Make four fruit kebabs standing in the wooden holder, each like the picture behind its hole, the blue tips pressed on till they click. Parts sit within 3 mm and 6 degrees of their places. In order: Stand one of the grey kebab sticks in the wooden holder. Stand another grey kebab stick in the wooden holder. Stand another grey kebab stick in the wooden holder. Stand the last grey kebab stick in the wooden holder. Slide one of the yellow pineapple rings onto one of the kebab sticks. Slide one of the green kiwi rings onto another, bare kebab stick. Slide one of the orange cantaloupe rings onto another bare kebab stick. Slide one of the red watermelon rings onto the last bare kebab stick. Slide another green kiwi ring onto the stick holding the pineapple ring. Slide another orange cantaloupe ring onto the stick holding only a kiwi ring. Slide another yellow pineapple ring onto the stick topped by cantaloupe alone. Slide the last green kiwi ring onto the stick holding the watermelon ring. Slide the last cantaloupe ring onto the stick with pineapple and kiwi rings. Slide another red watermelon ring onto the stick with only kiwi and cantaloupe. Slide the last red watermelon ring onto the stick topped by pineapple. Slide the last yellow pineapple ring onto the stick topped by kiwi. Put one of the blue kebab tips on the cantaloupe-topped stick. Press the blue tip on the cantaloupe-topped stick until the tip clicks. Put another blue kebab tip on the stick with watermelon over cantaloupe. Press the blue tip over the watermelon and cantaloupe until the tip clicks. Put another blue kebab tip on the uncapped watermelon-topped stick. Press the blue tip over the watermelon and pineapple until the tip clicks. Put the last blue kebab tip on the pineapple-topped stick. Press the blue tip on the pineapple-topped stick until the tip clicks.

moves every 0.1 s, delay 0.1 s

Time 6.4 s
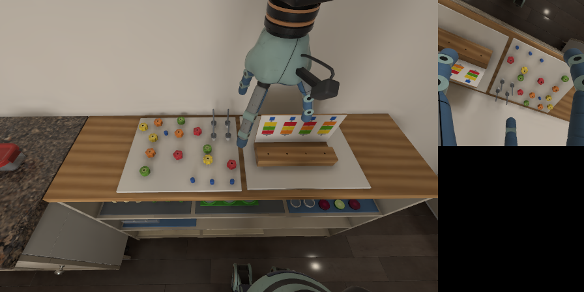C554 R521563315500600501400500508142t500418647i571541647m429541647e555506235 E505554

hold
R500496500
R500489501e500490499
R500484501501500500500e499482499
R500486502e499480498
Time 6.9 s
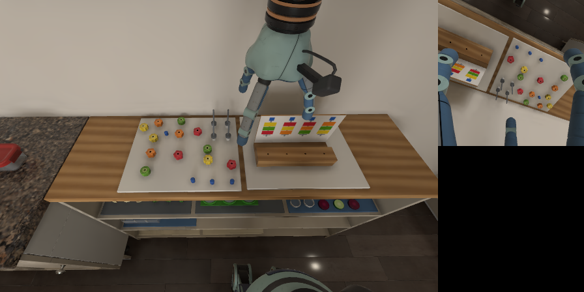C554 R521561316500600502400500508142t500418647i571541647m429541647e555506236 E505554

R500496501499500500500e499489500
R500500498
hold
hold
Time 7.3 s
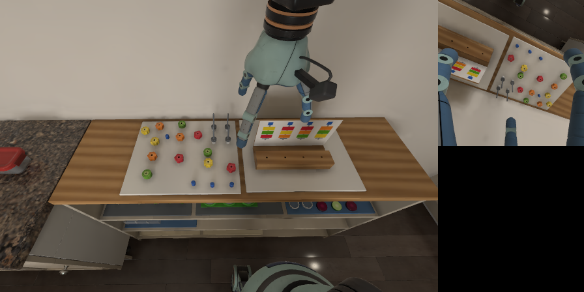C554 R521563315500600501400500508142t500418647i571541647m429541647e555506235 E505554

hold
hold
B500501500
B500505501
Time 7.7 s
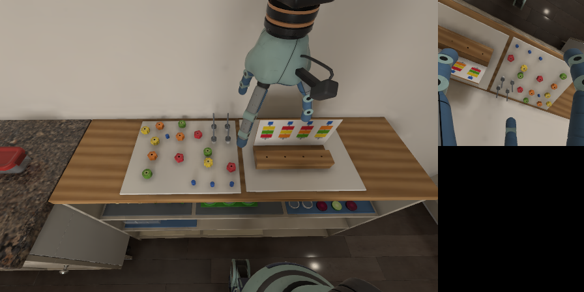C554 R521563315500600501400500508142t500418647i571541647m429541647e554506235 E505554

B499509502
B498514503
B498518504
R499500500 B497522505
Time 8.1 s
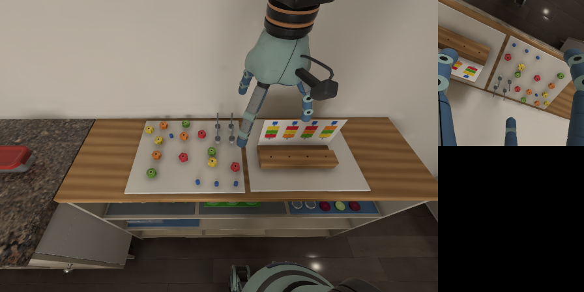C554 R521563315500600501400500508142t500418647i571541647m429541647e555506235 E505554

B497525506
B497529506
B496532507
B496533507
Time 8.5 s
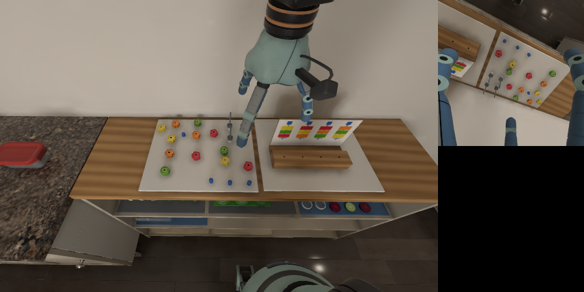C554 R521563316500600501400500508142t500418647i571541647m429541647e555506235 E505554

B496535508
B495537508
B495537508
B495537508
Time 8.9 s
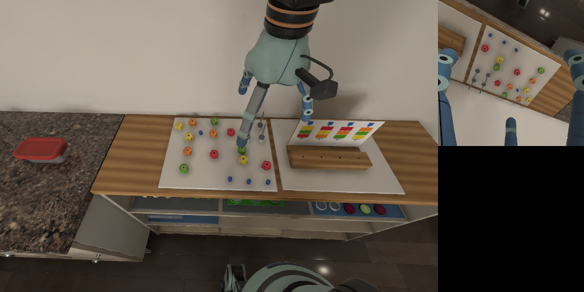C554 R521563316500600501400500508142t500418647i571541647m429541647e555506235 E505554

B495538508
B496537508
B496535508
B496533507
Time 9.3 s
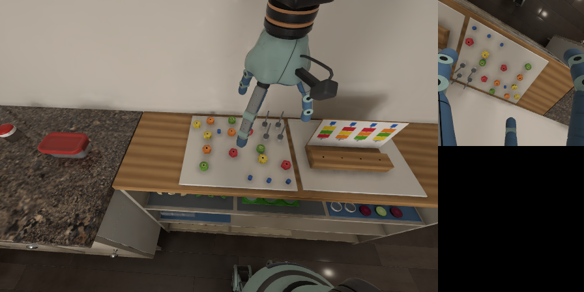C554 R521563316500600501400500508142t500418647i571541647m429541647e555506235 E505554

B496531507
B497528506
B497525506
B497522505
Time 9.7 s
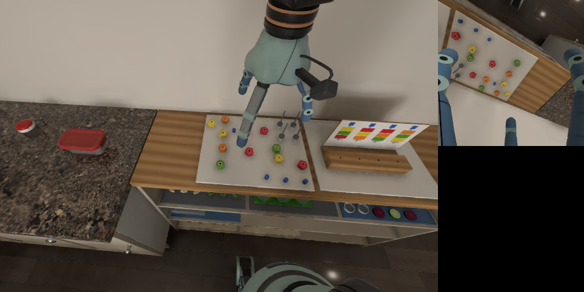C554 R521563316500600501400500508142t500418647i571541647m429541647e555506235 E505554

B498518504
B498513503
B499509502
B500505501
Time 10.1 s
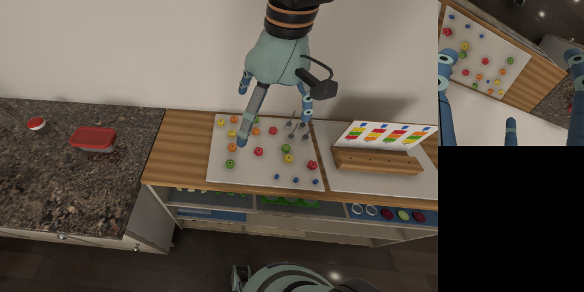C554 R521563316500600501400500508142t500418647i571541647m429541647e555506235 E505554

hold
hold
hold
hold
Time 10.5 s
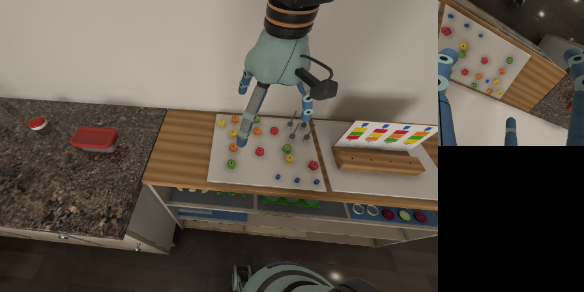C554 R521563316500600501400500508142t500418647i571541647m429541647e554506235 E505554

hold
hold
hold
E498499
E481491
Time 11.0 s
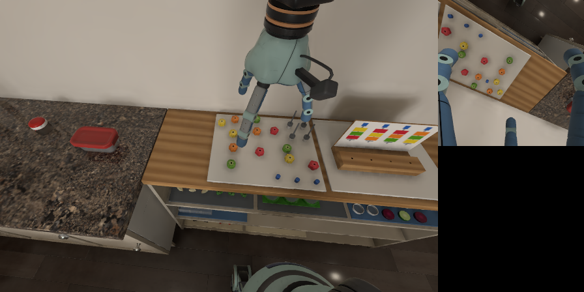C554 R521563316500600501400500508142t500418647i571541647m429541647e555506235 E505554

E451478
E419463
E400454
E400453
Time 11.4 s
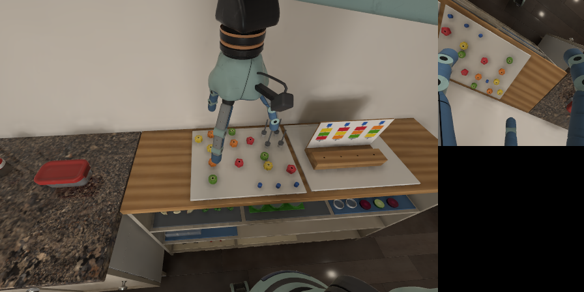C547 R497566317500600501402500480142t500418647i571541647m429541647e551508249 E489547

E421463
hold
hold
hold
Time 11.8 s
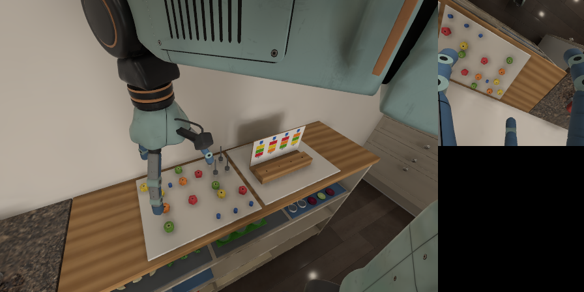C540 R474568312499600501411500455142t500418647i571541647m429541647e545511261 E473540

hold
hold
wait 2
R501502504t500509500i492495500m508495500
R502506510500501500500t500512500i490494500m510494500
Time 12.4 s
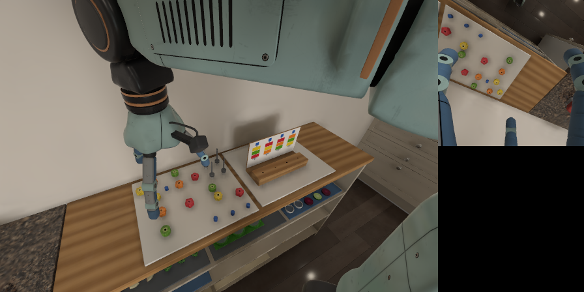C540 R474568312499600501411500454142t500420647i569540647m431540647e544511261 E473539

R504511520500503500500t500511500i491495500m509495500
R506515527500503500500t500508499i491495499m509495499
R507518531500504500500t500506500i491495500m509495500
R507518531500504500500t500505500i491495500m509495500
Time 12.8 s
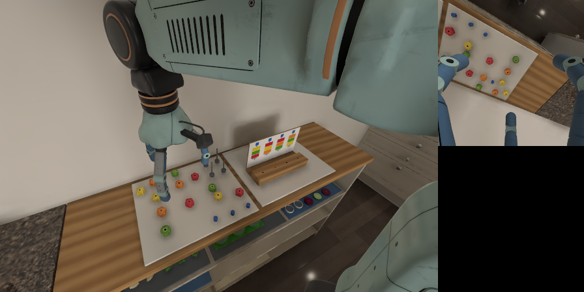C540 R476575323499600500409500459114t500434647i556532647m444532647e540511264 E473539

R507517531500504500500t500506500i490494500m510494500
R507517531501504500500t500507500i490494500m510494500
R507518531501505500500t500508500i490494500m510494500
R507518531501505500500t500508500i490494500m510494500
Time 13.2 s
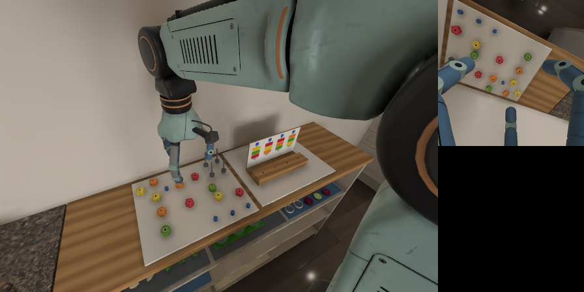C540 R479582337499600500406499465091t500442647i544525647m456525647e535512270 E473539

R507517531501505500500t500508500i490494500m510494500
R507517530500505500500t500508500i489494500m511494500
R507517531500505500500t500508500i489494500m511494500
R507518531501505500500t500511500i489494500m511494500
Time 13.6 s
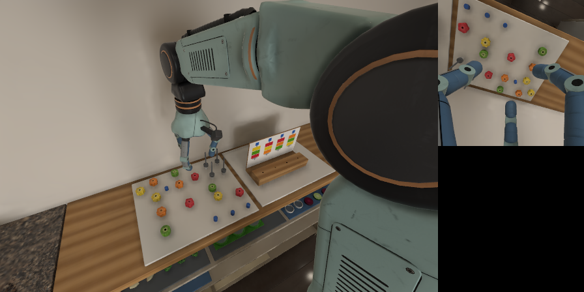C540 R482590350499600500404499472066t500452647i532518647m468518647e530514279 E473539

R507518530501505500500t500512500i489494500m511494500
R507518530500505499500t500512500i495497500m505497500
R506518531500506499500t500512500i495497500m505497500
R506518531501506500500t500513500
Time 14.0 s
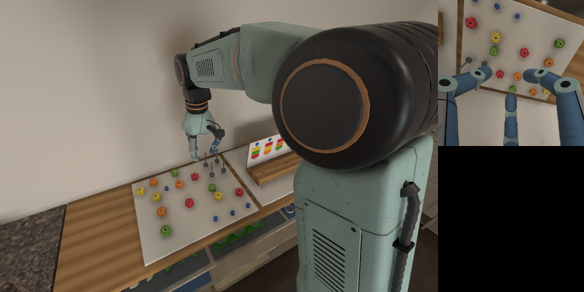C540 R485598364500600500402500480042t500467647i523513647m477513647e526518290 E473539

R507518531501505500500t500504498i492495497m508495497
R507517530500505500500t500514494i479488489m521488489
R507518530500505500500t500506498i494496497m506496497
R507518530501505500500t500514496i488493494m512493494
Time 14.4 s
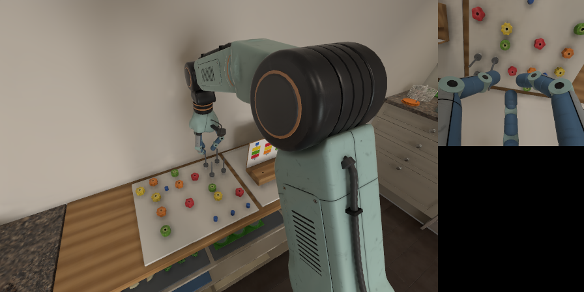C540 R488604376500600499401500487014t500478643i510506642m490506642e524523298 E473539

R507519530501505500500t500496504i512507506m488507506
R507519531501505500500
R507518531500505500500
R507518530500505500500t500497501
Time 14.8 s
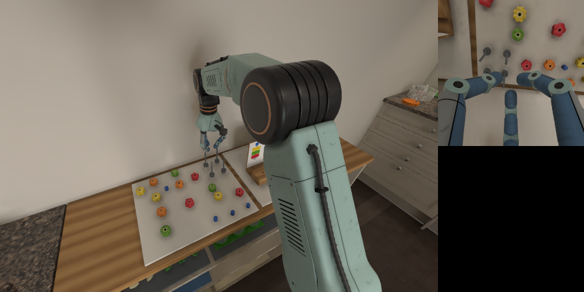C540 R491613391500600500400500495028t500477647i519511646m481511646e522532312 E473539

R506519530501504500500
R506520529501504500500
R507520529500504500500
R507520529500504500500
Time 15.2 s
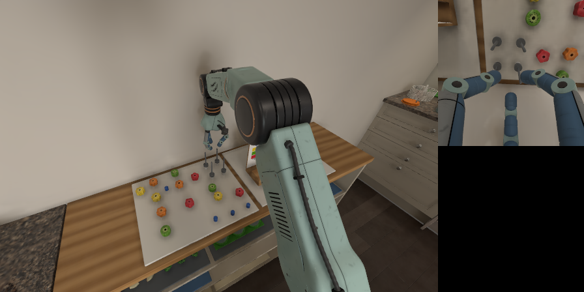C540 R494622404500600499400500501031t500476647i520512647m480512647e521543323 E473539

R506519526501504500500
R504517521501503500500
R503512513
R502509507501501500500
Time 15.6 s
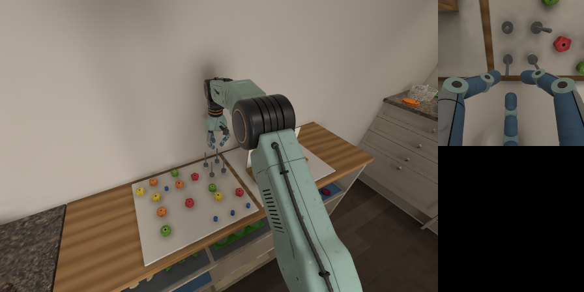C540 R496629413500600500400500506031t500476647i520512647m480512647e521552331 E473539

hold
hold
R500500500
hold
R500501500
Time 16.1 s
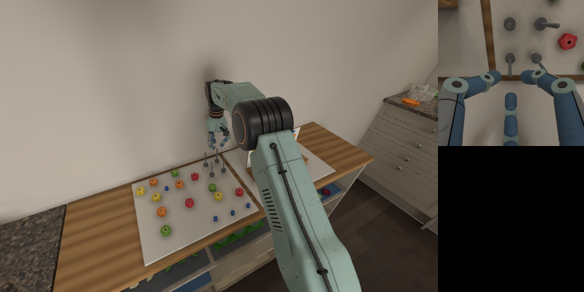C540 R497630414500600500400500506031t500476647i520512647m480512647e521553332 E473539

R501507499
R502515499
R501528499
R501540499
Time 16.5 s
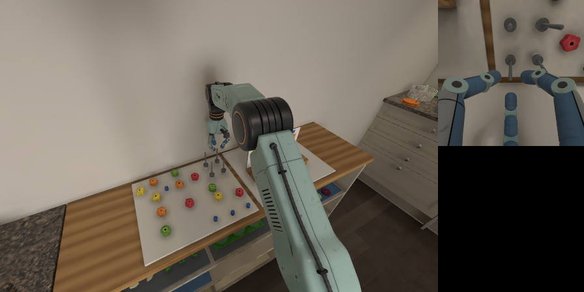C540 R497635413500600500400500506031t500476647i520512647m480512647e521554332 E473539

R500543500
R500537500500500500500
R500527500
R500517500
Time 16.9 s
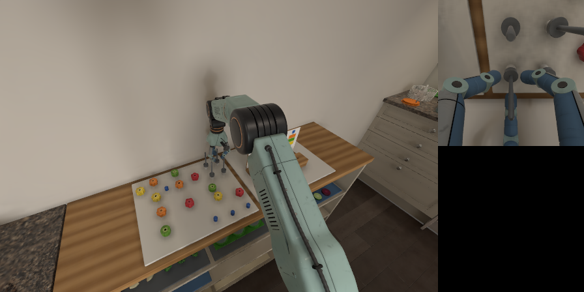C540 R497652413500600500400500506031t500476647i520512647m480512647e520560335 E473539

R500508500
hold
hold
hold
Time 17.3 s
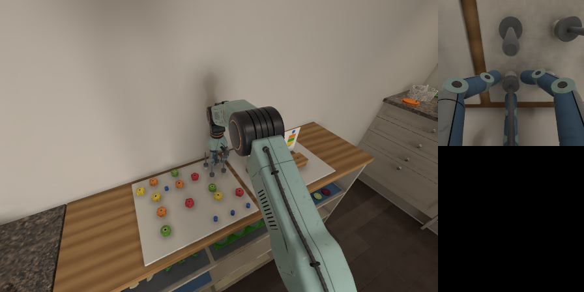C540 R497655413500600500400500506031t500476647i520512647m480512647e520560336 E473539

Rt500506500i496498500m505498500
hold
Rt500506500i495497500m505497500
Rt500506500i495497500m505497500
Rt500501500i499499500m501499500
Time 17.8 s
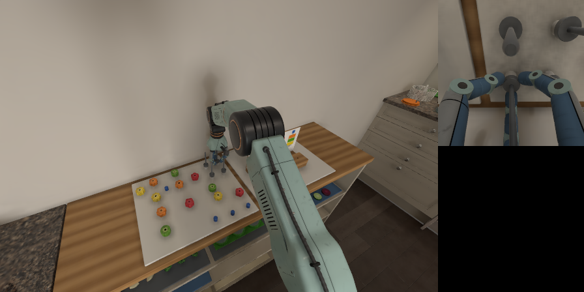C540 R497655413500600500400500506021t500482648i516510648m484510648e520560336 E473539

Rt500504498i495497497m505497497
Rt500507496i491495495m509494495
Rt500510495i488493493m512493493
R500496500i489494494
R500489500
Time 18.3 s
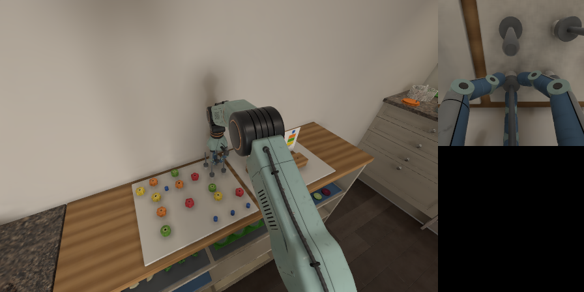C540 R497655413500600500400500506019t500483647i515509646m485509646e520560336 E473539

R500475500t500508496i490494495
R500459500m510494495
R500450500
R500448500
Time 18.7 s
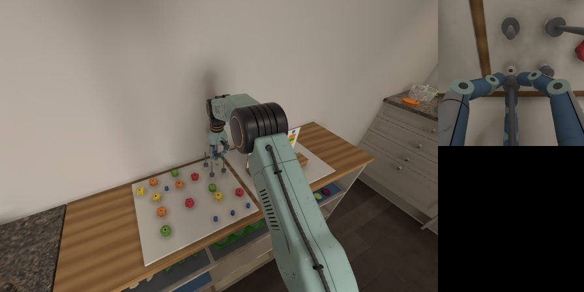C540 R497641413500600500400500506019t500483646i516509646m485509646e521554332 E473539

R502448499
R506449497
R516455493
R530465487
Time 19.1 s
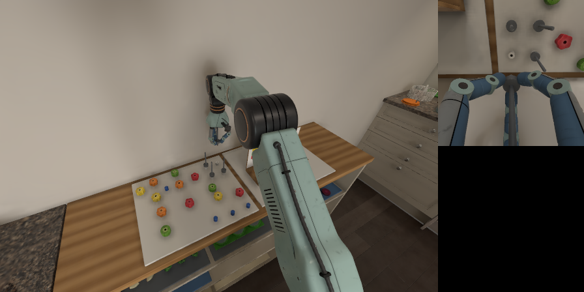C540 R499619412500600501400500506019t500483646i516509646m485509646e523547328 E473539

R541474483
R546480482
R548484483
R549488485
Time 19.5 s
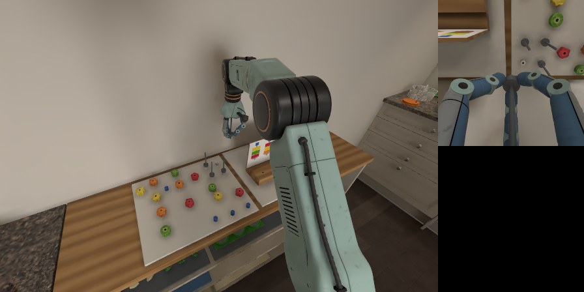C540 R517608405500600501400500506019t500483646i516509646m485509646e533535319 E473539

R549490487
R550492490
R552494492
R553496494
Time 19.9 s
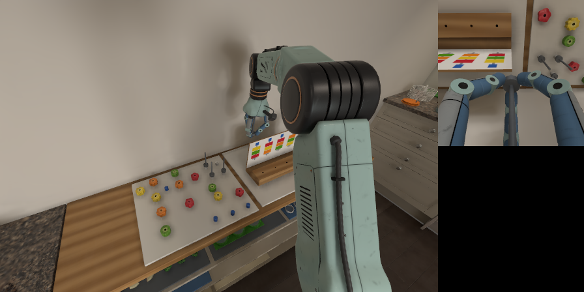C540 R539604400500600500400500506019t500483646i516509646m485509646e541530313 E473539

R552498498
R553501501
R553504505
R552506509
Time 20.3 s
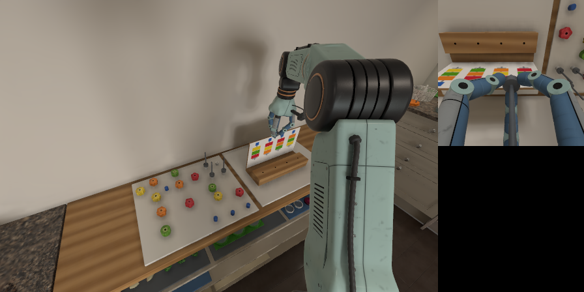C540 R562604399500600500400500506019t500483646i516509646m485509646e550531315 E473539

R549511512
R548516516
R543522520
R537530522
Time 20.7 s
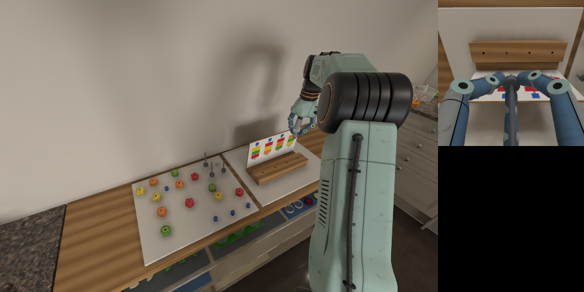C540 R584609405500600500400500506019t500483646i516509646m485509646e560541324 E473539

R528537520
R520544516
R511545511
R505543505
